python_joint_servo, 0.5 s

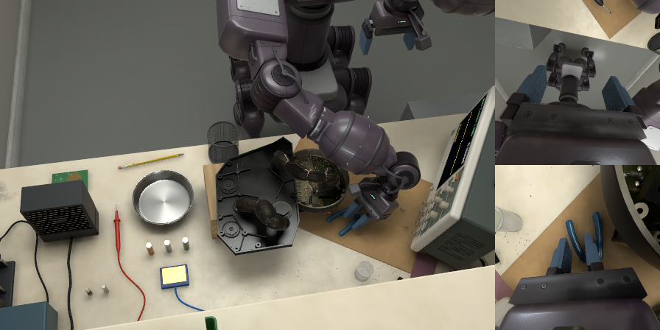R joints 107 28 -88 63 61 -96 -51, 810 -71 27, 24 -56 -79, -92 -39 -1, 25. L joints 129 53 -66 116 -67 97 -85, 530 16 331, 0 0 -100, 0 -100 0, 94. Torso joints 127. Camera 1289 -452 1138, -51 11 -85, 17 99 3
right.servo_j([1.875, 0.487, -1.540, 1.097, 1.056, -1.673, -0.889])
right.gripper.move(0.025)
left.servo_j([2.246, 0.926, -1.155, 2.025, -1.165, 1.694, -1.489])
left.gripper.move(0.094)
torso.move(0.127)

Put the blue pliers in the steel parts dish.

right.gripper.move(0.000)
left.servo_j([2.245, 0.925, -1.156, 2.025, -1.165, 1.694, -1.489])
